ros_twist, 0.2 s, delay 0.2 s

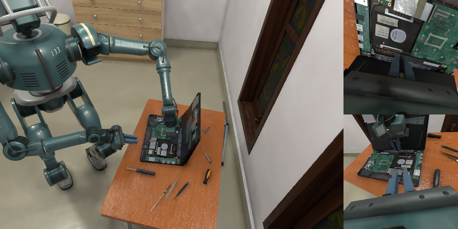R 376 239 131, 30 83 -47, 94 -35 -1, 14. L 438 431 67, 8 10 -99, -76 65 0, 9. Base. Camera 1047 -103 1069, -53 46 -71, 61 79 5

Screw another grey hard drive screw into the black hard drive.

right_twist: {linear: {x: 0.000, y: 0.000, z: 0.000}, angular: {x: 0.00, y: 0.00, z: 0.00}}
right_gripper: {position: 0.014}
left_twist: {linear: {x: -0.002, y: -0.002, z: 0.000}, angular: {x: 0.16, y: 0.23, z: -2.17}}
left_gripper: {position: 0.000}
cmd_vel: {linear: {x: 0.000, y: 0.000}, angular: {z: 0.00}}
